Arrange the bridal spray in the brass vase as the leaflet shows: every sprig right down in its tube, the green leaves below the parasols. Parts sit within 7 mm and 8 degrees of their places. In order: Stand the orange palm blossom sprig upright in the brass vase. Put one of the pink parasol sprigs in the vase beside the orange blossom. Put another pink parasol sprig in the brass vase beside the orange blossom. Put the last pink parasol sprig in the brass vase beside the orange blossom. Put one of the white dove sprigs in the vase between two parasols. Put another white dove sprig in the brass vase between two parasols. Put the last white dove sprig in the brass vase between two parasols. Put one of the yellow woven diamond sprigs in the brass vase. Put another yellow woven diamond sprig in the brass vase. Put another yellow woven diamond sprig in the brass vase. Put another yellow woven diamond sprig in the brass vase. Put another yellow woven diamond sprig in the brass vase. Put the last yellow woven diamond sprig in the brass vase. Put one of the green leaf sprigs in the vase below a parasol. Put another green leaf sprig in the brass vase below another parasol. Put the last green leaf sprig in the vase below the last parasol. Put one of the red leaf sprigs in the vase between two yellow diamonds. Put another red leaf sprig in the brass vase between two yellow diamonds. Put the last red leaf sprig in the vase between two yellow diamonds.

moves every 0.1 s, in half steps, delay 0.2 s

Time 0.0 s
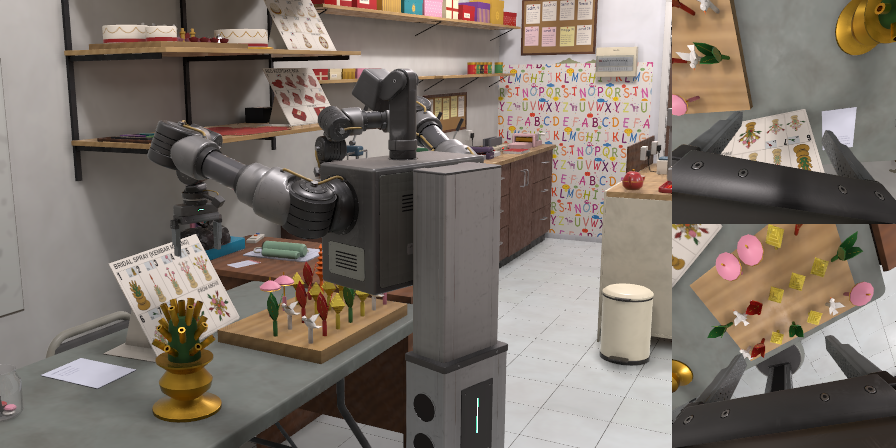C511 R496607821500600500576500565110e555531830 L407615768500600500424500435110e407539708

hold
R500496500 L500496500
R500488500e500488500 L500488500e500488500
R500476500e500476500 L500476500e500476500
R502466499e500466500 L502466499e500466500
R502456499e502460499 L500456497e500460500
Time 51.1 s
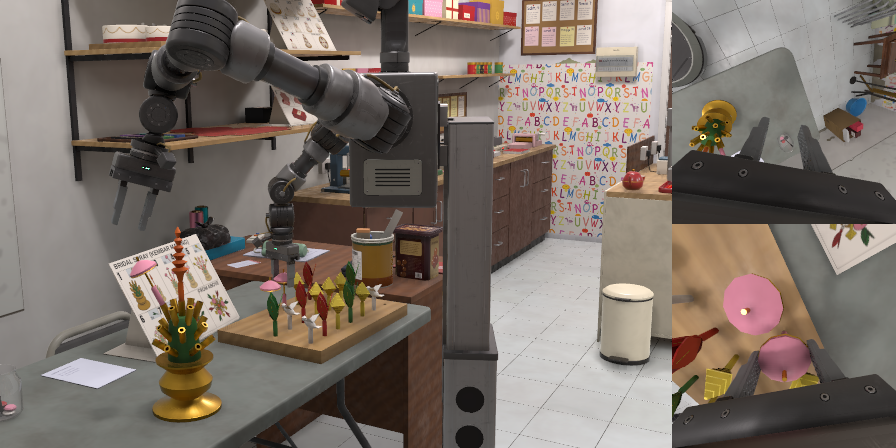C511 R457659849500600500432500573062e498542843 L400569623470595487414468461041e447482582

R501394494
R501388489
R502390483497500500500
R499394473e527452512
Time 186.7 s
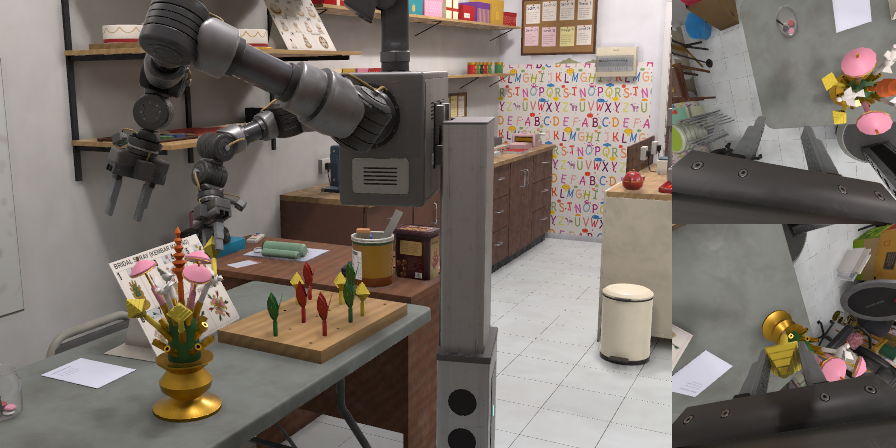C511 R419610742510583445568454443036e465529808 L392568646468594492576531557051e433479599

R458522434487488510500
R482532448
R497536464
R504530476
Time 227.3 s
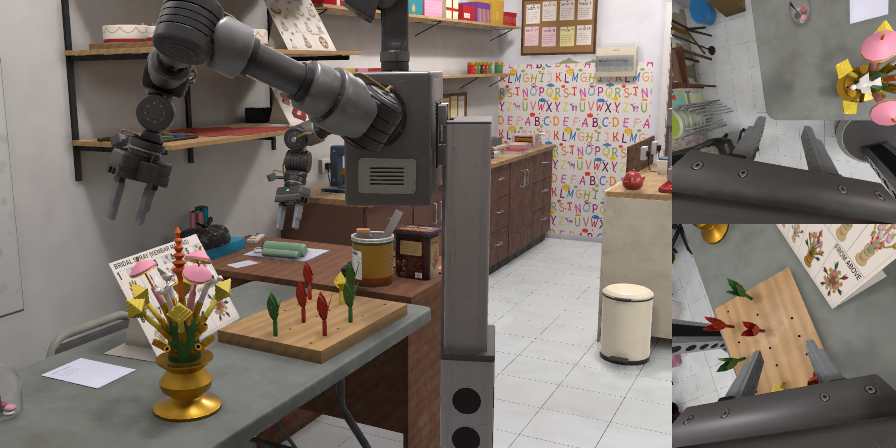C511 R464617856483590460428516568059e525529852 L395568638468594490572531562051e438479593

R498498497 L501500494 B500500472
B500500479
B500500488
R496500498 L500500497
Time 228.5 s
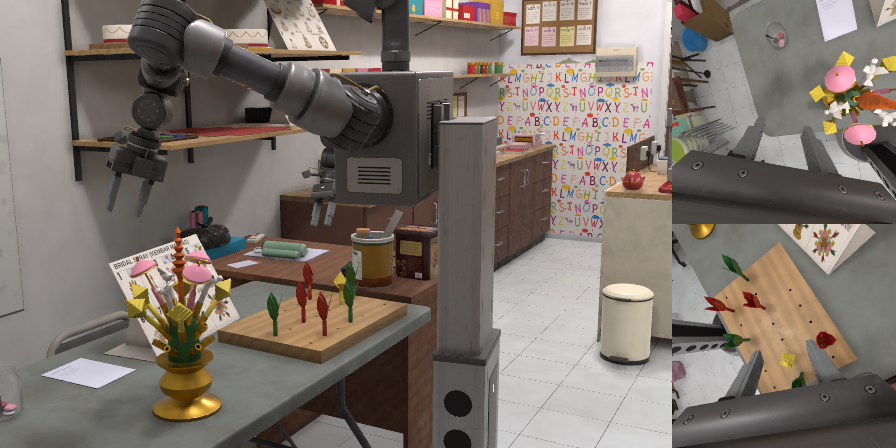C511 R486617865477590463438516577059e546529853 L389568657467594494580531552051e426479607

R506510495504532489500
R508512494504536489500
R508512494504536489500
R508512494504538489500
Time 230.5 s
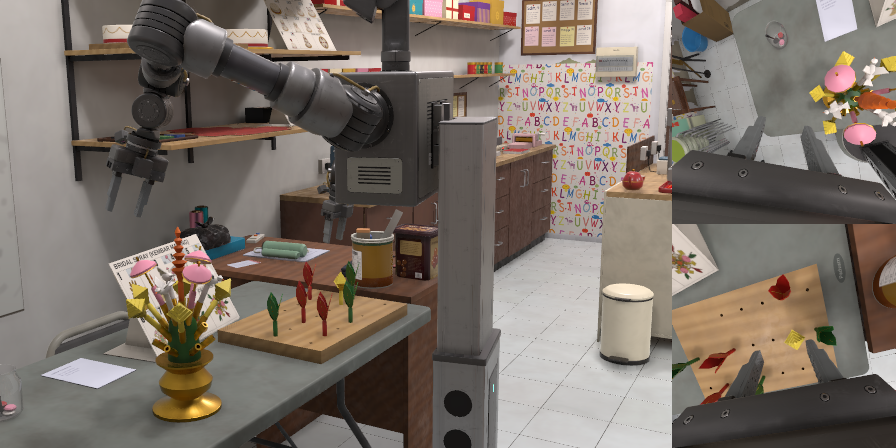C511 R496629863483598509559503581059e561532853 L389568657467594494580531552051e426479607

R511516501512536503500e493504501
R511516501511536504500e490504500
R511516501512536506500
R512520503512536506500
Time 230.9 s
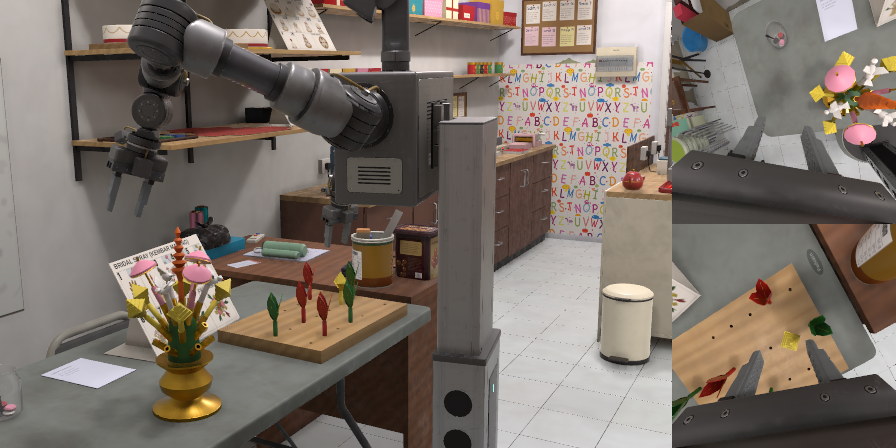C511 R498633863487597521579498562059e560533853 L389568657467594494580531552051e426479607

R510522503512534506500
R507522502511530507500
R506522501509526508500
R504522502508520507500
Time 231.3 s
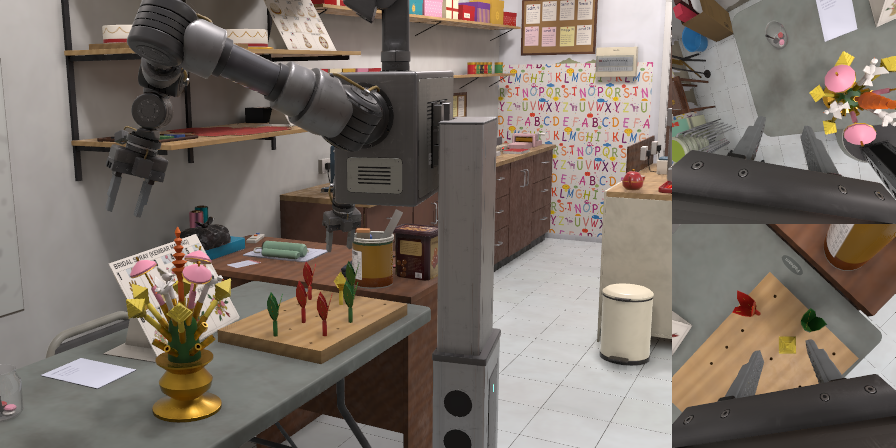C511 R501637863490594532592497539059e558536852 L389568657467594494580531552051e426479607

R503520500505516506500
R501512502
hold
hold
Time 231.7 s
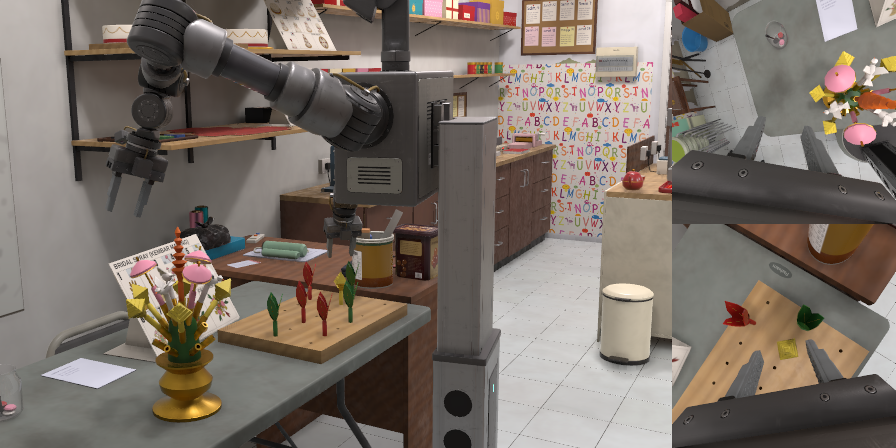C511 R501641864491592539597500523059e556539852 L389568657467594494580531552051e426479607

hold
R500524500502500499500
R498552501
R498576501
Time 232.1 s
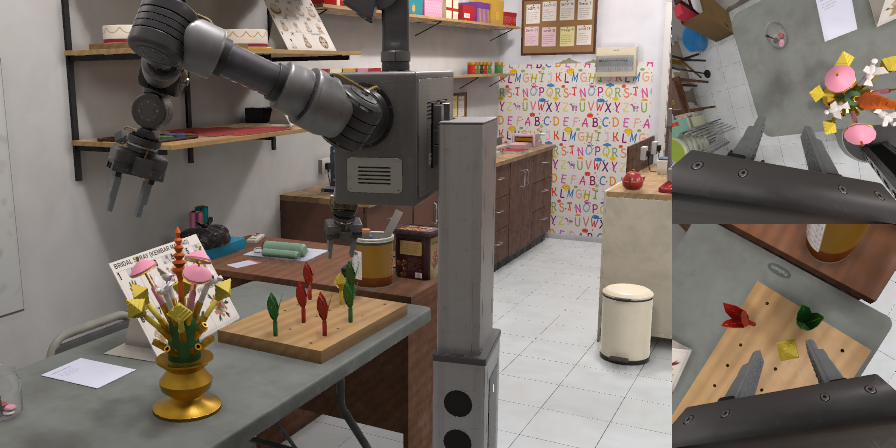C511 R501642864491591539597500522059e556539852 L389568657467594494580531552051e426479607

R500584503e470544488
R501572502501500502500e473538488
R500552500
R502536499
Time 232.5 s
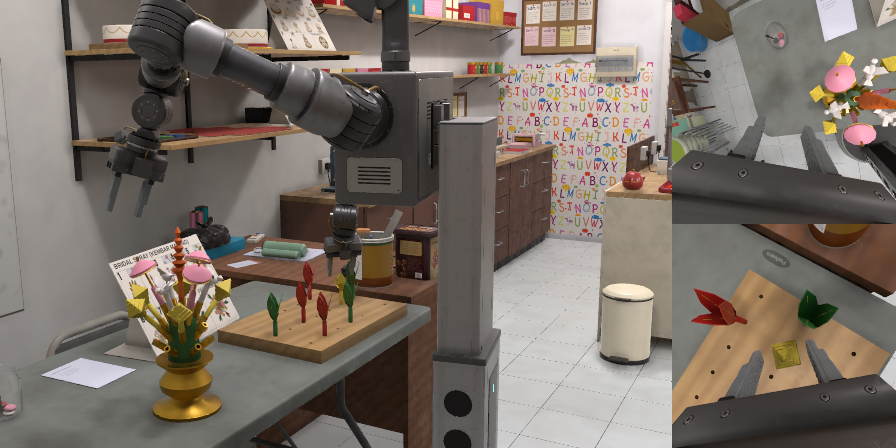C511 R501658864492591540598499522059e551547850 L389568657467594494580531552051e426479607

R499526498
R500514500
R500504500
hold
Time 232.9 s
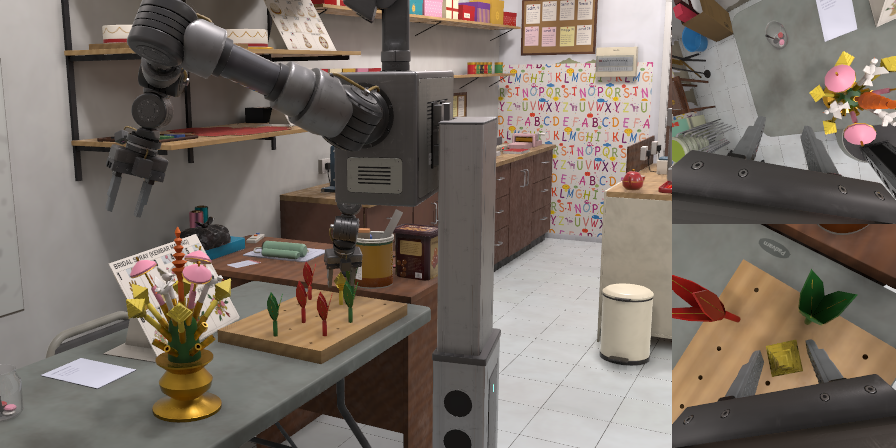C511 R501666864491591540598500522059e548552848 L389568657467594494580531552051e426479607

R500500500500500500460
R500498500500500500460
R500498500500500500460
R500500500500500500460
R500500500500500500460
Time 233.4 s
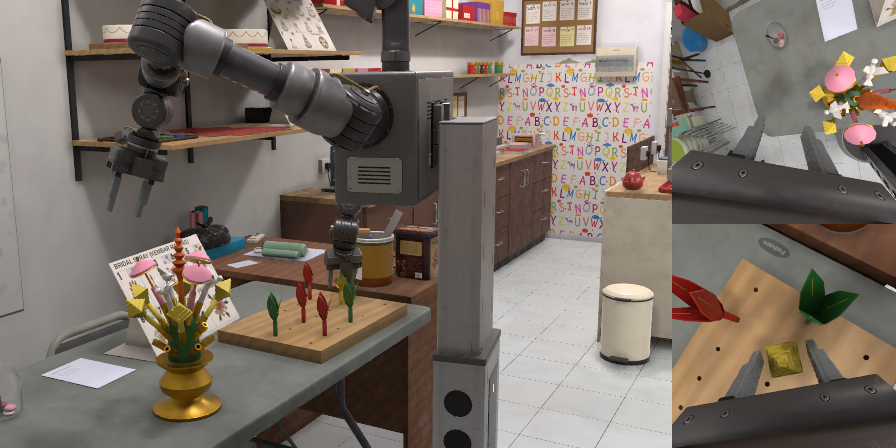C511 R501666865491591540598500522054e547553848 L389568657467594494580531552051e426479607

hold
hold
hold
R500484500
R500466500
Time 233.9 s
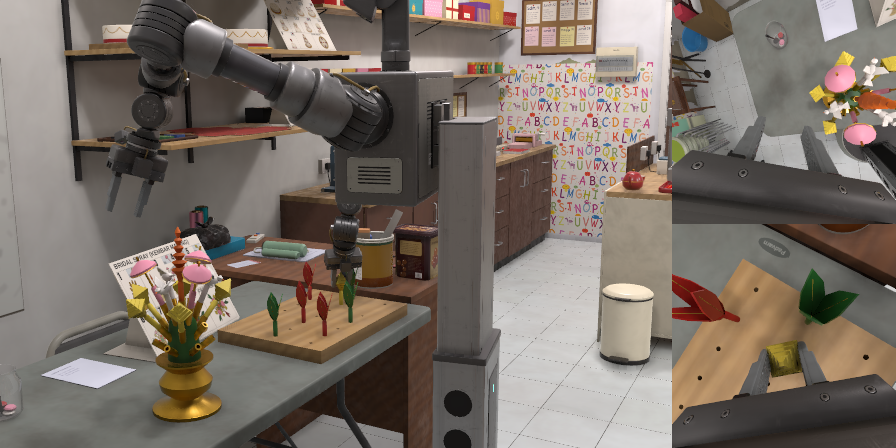C511 R501666864491591540598500522036e547553848 L389568657467594494580531552051e426479607

R500440500500498500500
R499424496500492500500
R496414482498480501500
R491412463500468503500
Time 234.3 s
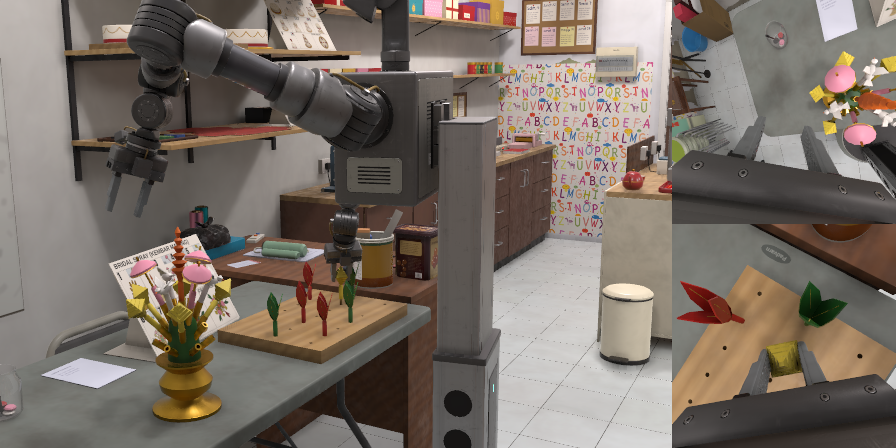C511 R501659864490591540597500523036e550549850 L389568657467594494580531552051e426479607

R486426444498462504500
R482444430498462504500
R479456419499460506500
R477464413499460506500
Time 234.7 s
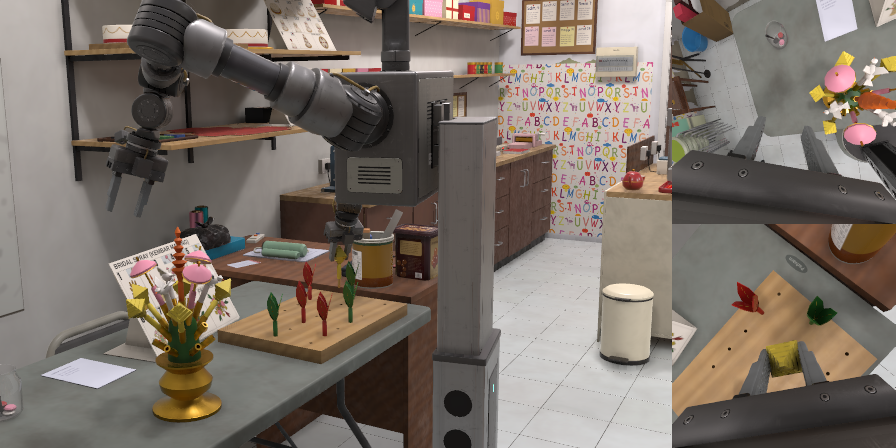C511 R499641857481591537591502542036e560538852 L389568657467594494580531552051e426479608

R475472407499460506500e497496500
R474476403502462506500e487502503
R473478399503462508500
R471480396502462509500
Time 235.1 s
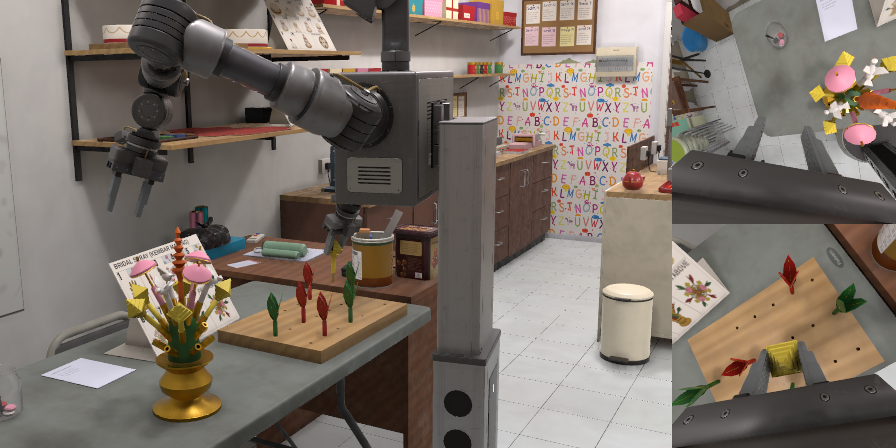C511 R495633839468590529575505566036e562536852 L389568657467594494580531552051e426479608

R469482394502462509500
R467482391503462508500
R466484387505462509500
R466484387505464509500
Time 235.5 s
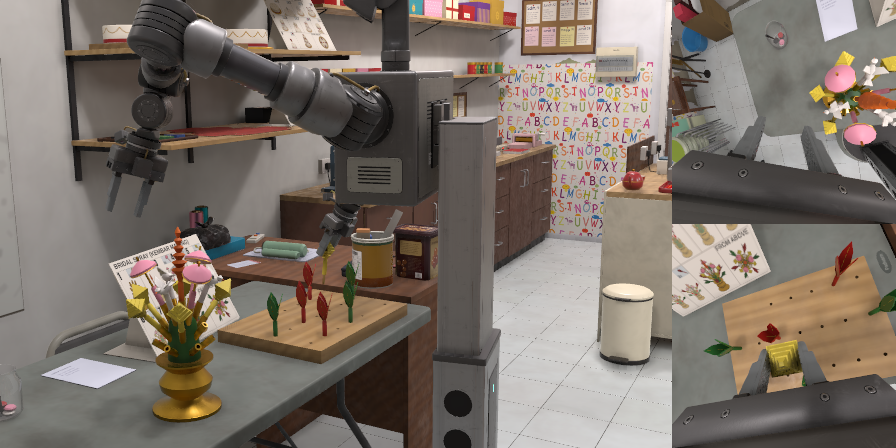C511 R488629818456587521553507584036e557540852 L389568657467594494580531552051e426479608

R467484388506468511500
R466482387506468511500e433560477
R468482390506470511500e424558469
R466482389507472512500e409554460
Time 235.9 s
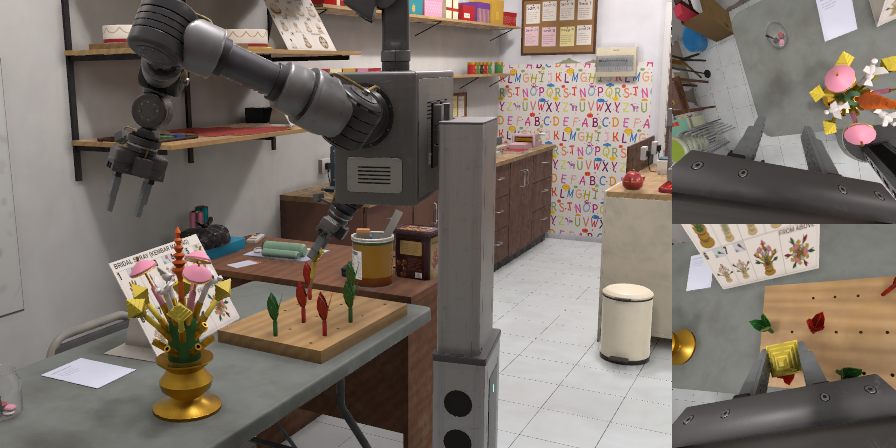C511 R481625794446583511529506596036e546551849 L389568657467594494580531552051e426479608

R467482388507474512500e395550451
R467480388510476513500e391546441
R469480387510478513500e398548430
R471482390512480511500e408552420
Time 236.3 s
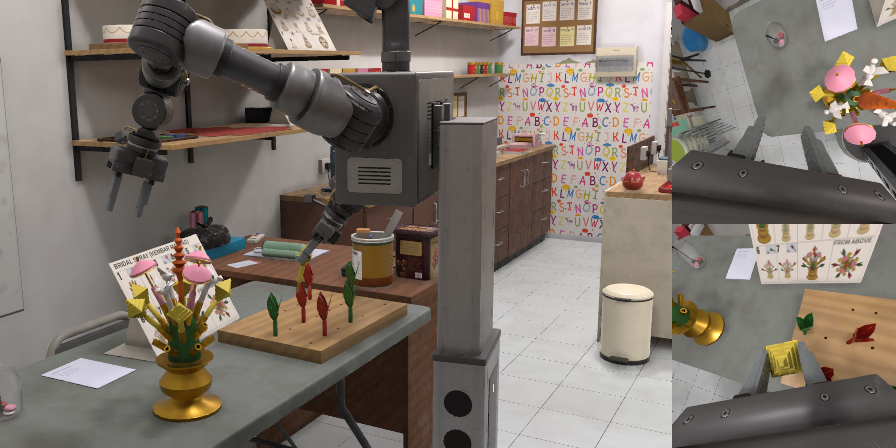C511 R474622771438578503508502600036e527563841 L389568657467594494580531552051e426479607

R470478388512482511500e415554409
R471478390512482511500e422550401
R471478390513484513500e425544393
R472478392513486513500e432538388
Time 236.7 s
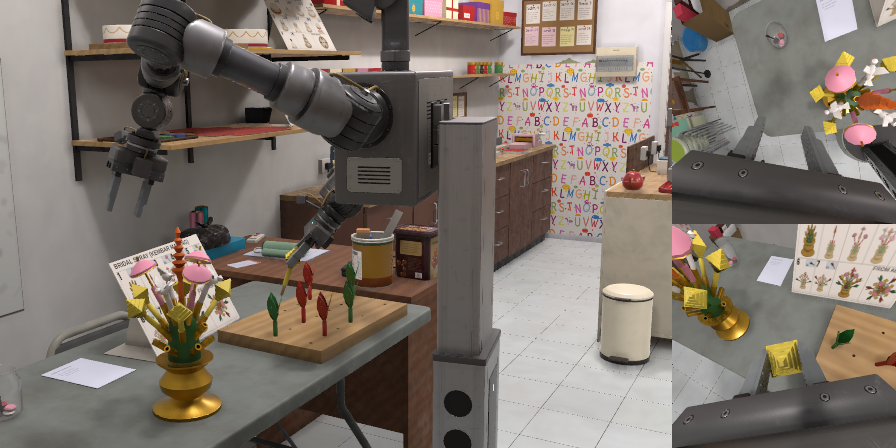C511 R467618747431573500493494600036e507573824 L389568657467594494580531552051e426479608

R474478390513488513500e439534385
R474476390513488513500e447528381
R474476390514488512500e453518379
R474478390516490510500e460510379
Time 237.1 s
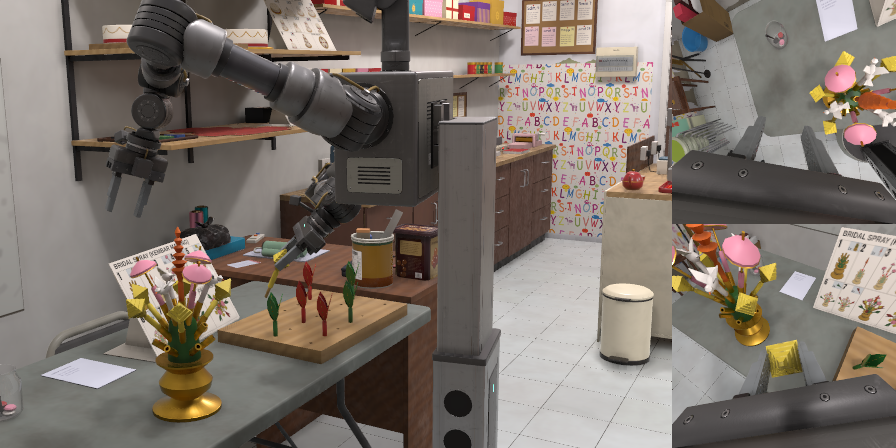C511 R461613724425566499484483597036e492582801 L389568657467594494580531552051e426480608

R474478390516492510500e464502378
R474480390516492510500
R471484393516492510500
R467490398517492512500
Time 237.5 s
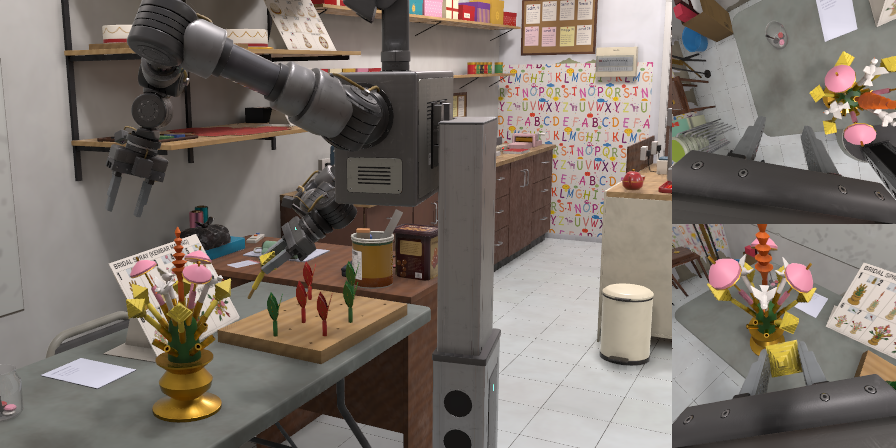C511 R455609701420560501479471593036e483585775 L389568657467594494580531552051e426479608

R458510421516490510500
R452528449513490510500
R457538481
R465540505
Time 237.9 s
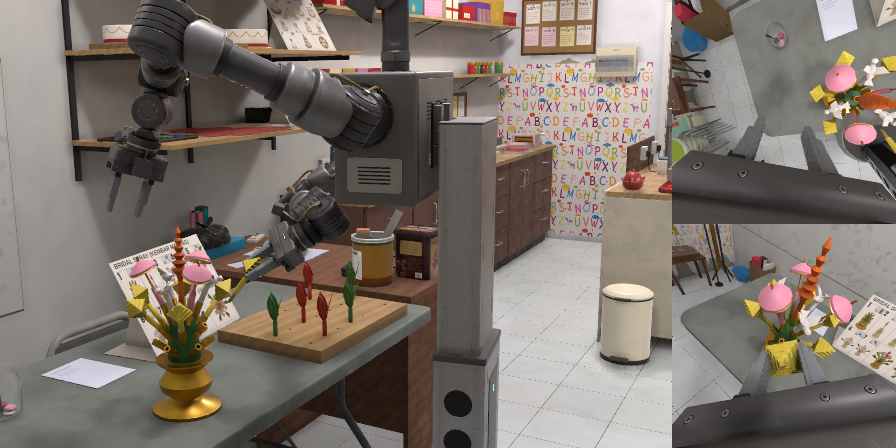C511 R448607680415553503477457587036e478580753 L389568657467594494580531552051e426479608

R474534513
R482524512
R492512506
hold
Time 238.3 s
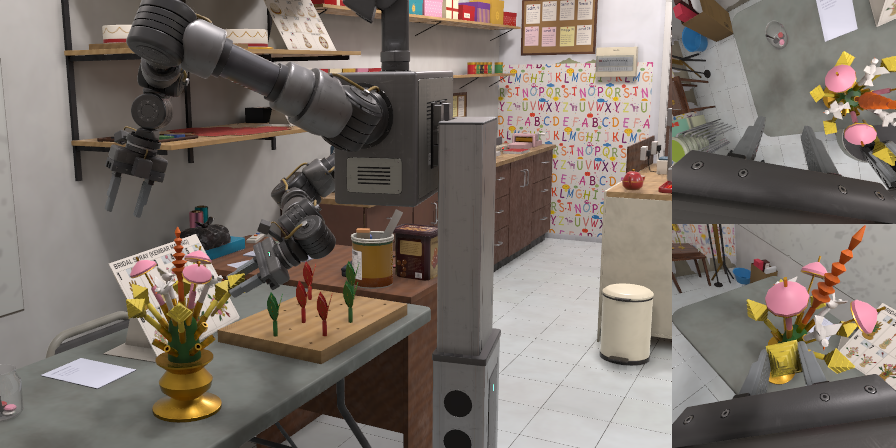C511 R440615678414551503476454585036e474576751 L389568657467594494580531552051e426479607

hold
hold
hold
R497502500
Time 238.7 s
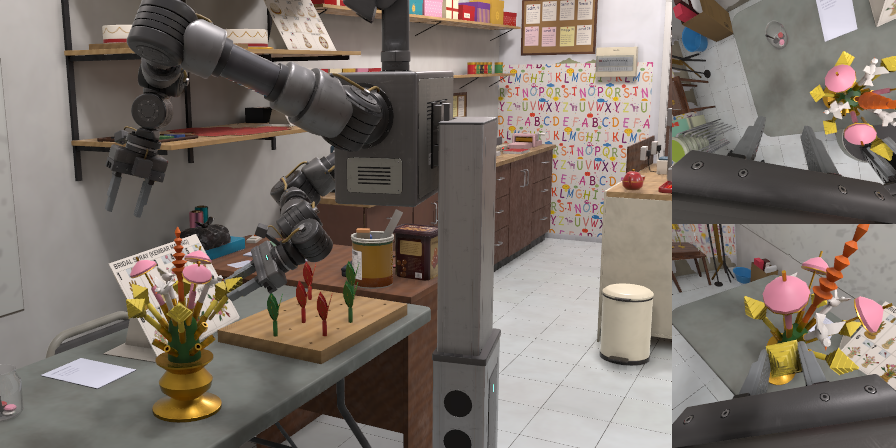C511 R439617679414551502475454586036e474575752 L389568657467594494580531552051e426479607

R496504495
R494506492501500502500
R495506494
R494506499
R494508502
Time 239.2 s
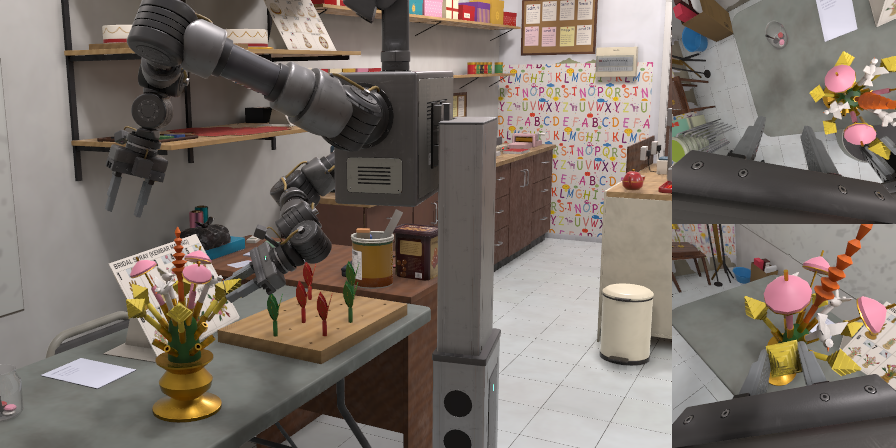C511 R438618678414551503476454585036e473575751 L389568657467594494580531552051e426479607

R494508505
R494508505
R492508503
R494508502
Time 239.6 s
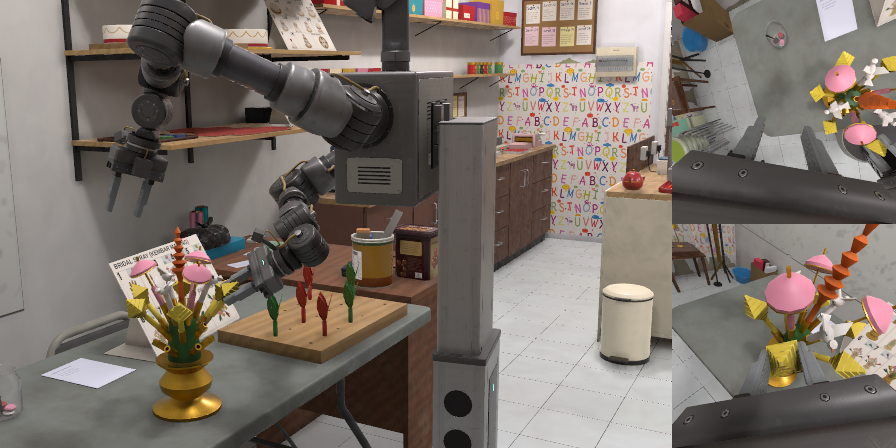C511 R436619678414551503476454585036e473574751 L389568657467594494580531552051e426479607

R494508502
R494508502
R492508503
R494508505
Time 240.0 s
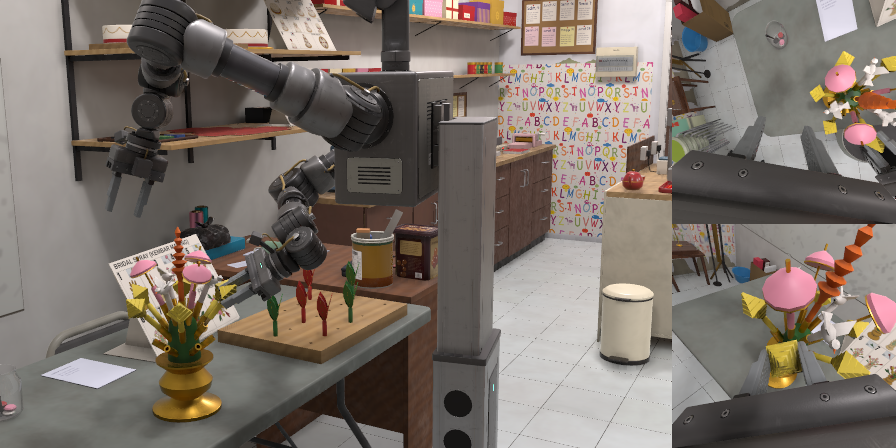C511 R435621679414551503476454585036e473573751 L389568657467594494580531552051e426479607

R495508504
R494508502
R494508502
R494508502
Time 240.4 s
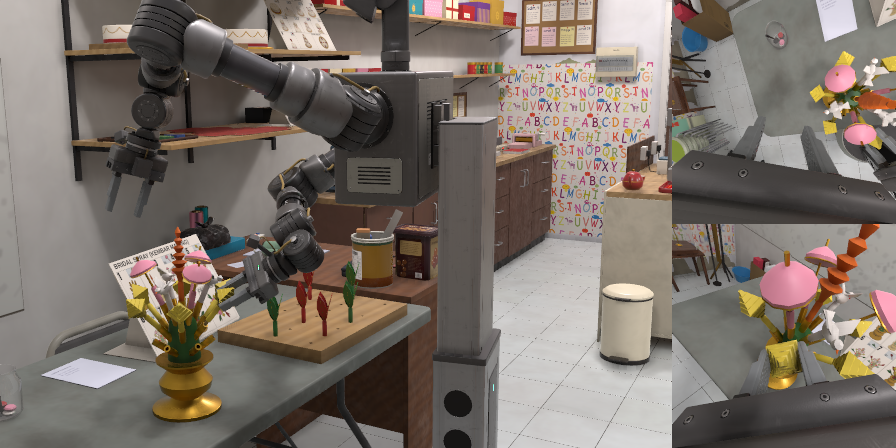C511 R434623679414551503476454585036e472573751 L389568657467594494580531552051e426479607

R494508502
R492508503
R494508505
R497506502
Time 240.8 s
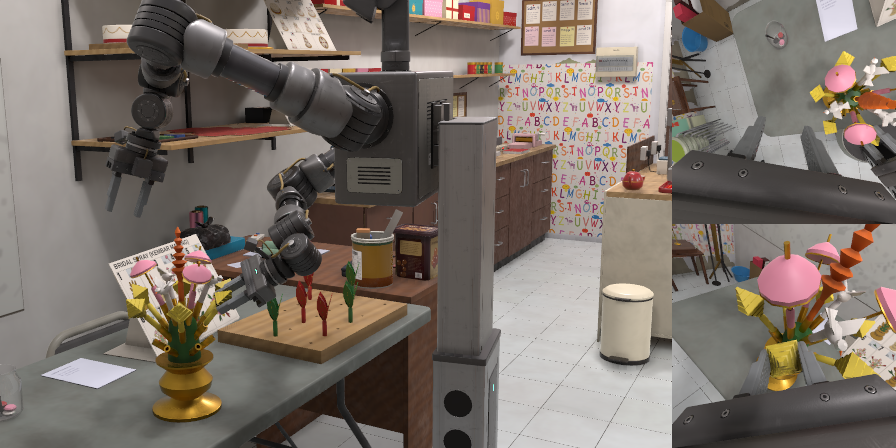C511 R432625680414551503476454585036e472572751 L389568657467594494580531552051e426479607

hold
hold
hold
R498500501500500500500
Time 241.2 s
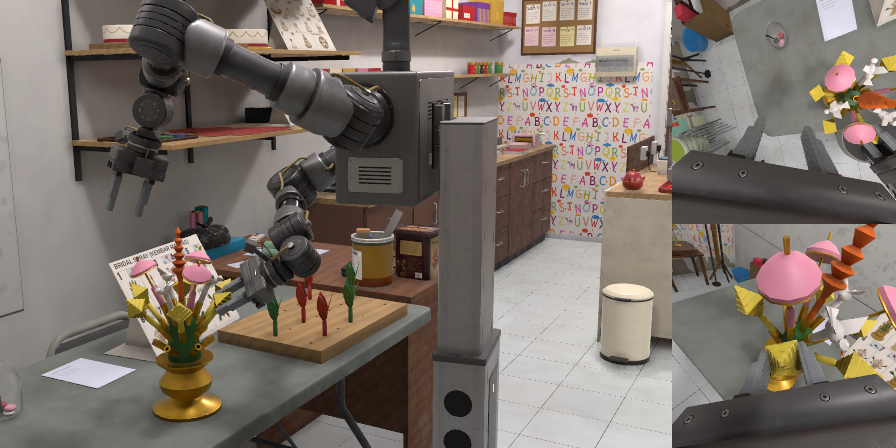C511 R432625680413550503476454585036e471572750 L390568657467594494580531552051e426479607

hold
hold
hold
hold
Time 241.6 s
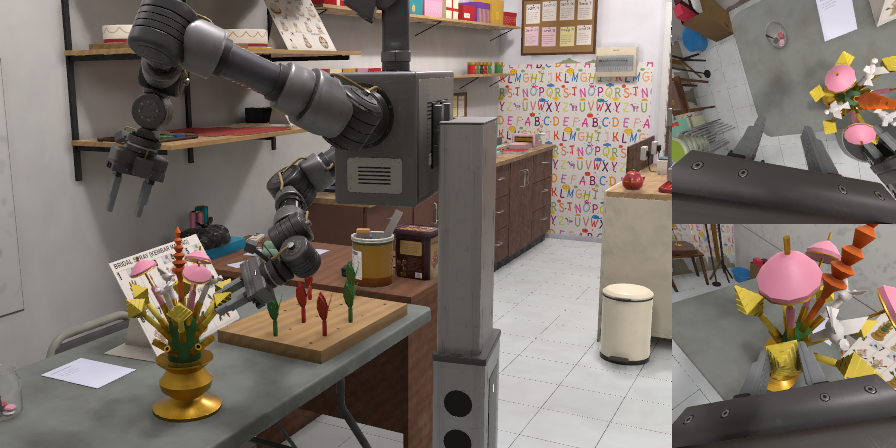C511 R432625680413550503476454585036e471572750 L389568657467594494580531552051e426480607

R500500500
hold
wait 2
R500500500500500500514
hold
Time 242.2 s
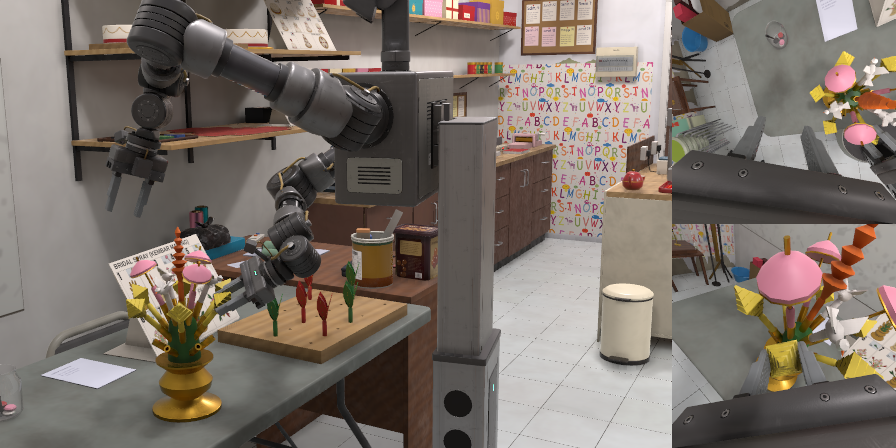C511 R432625680413550503476454585036e471572750 L389568657467594494580531552051e426479607

hold
hold
R503496500
R510488497500500497500
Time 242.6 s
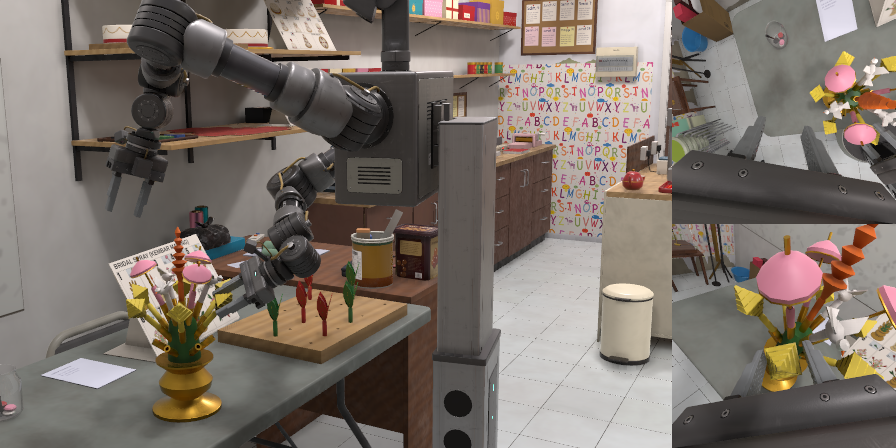C511 R432625680413550503476454585050e471572750 L389568657467594494580531552051e426479607

R519476495
R533460489
R543444489
R555432495499498498500
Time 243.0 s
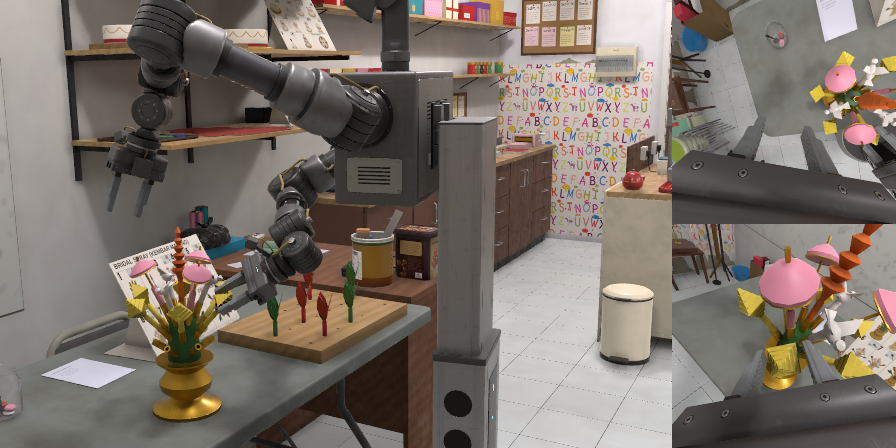C511 R434623679414551503475454585050e472573751 L389568657467594494580531552051e426479607

R558432512496496495505
R556446548492492493500
R548468582488488492512
R538490603488486489500
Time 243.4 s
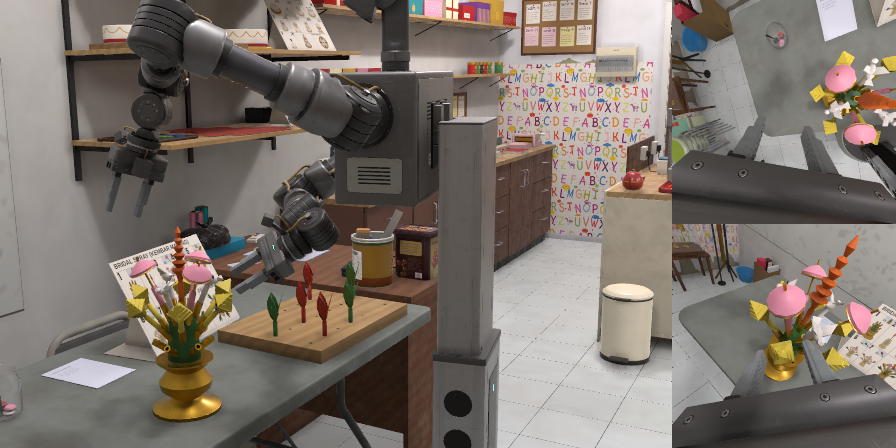C511 R444610678415553500473456585050e476579754 L389568657467594494580531552051e426479607

R530506609488486489500
R526518607490486487500
R524522604492484486500
R521526603496484485500
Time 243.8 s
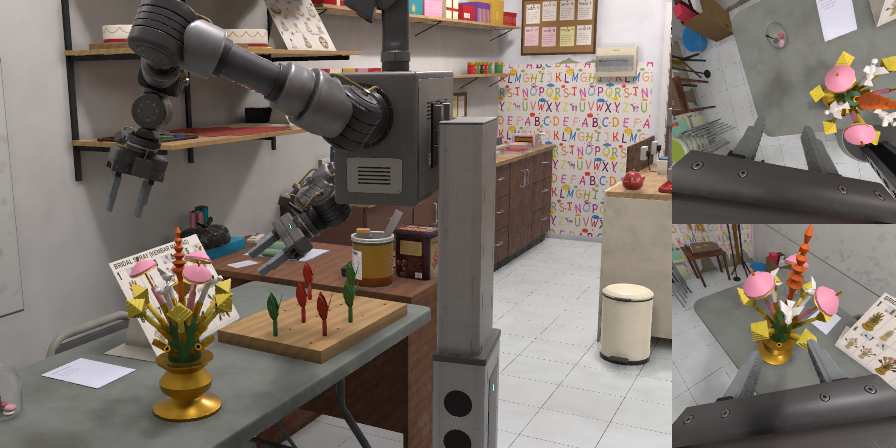C511 R453606698420559488461465585062e482582779 L389568657467594494580531552051e426479607

R517528599499486486503e564466635
R514524578498488488500e543454606
R508518555498490491500e489412573
R505516545501492492500e433366541
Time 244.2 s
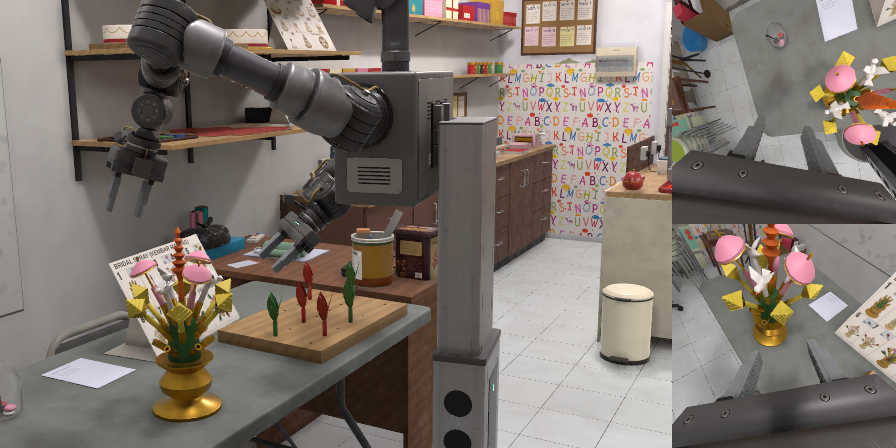C511 R458611719429566477449473582062e493577809 L389568657467594494580531552051e426479607

R501518550501492492500e433356525
R502526570503490488500e471374538
R506534595506486482500e524406565
R509538611508484478500e561434579
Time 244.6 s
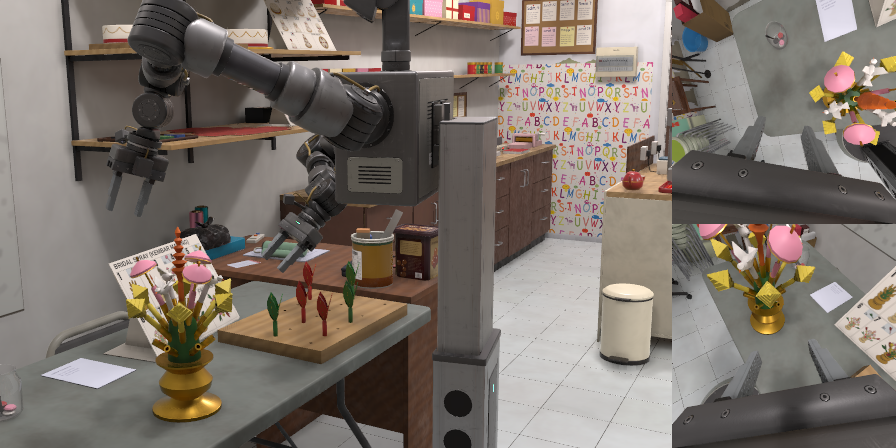C511 R459615730435570472442477578065e486554820 L389568657467594494580531552051e426479608

R507540617510484474500e573454572
R499538611513484474500e561462554
R492538609514486473500e546466538
R485540606518486471500e523466523
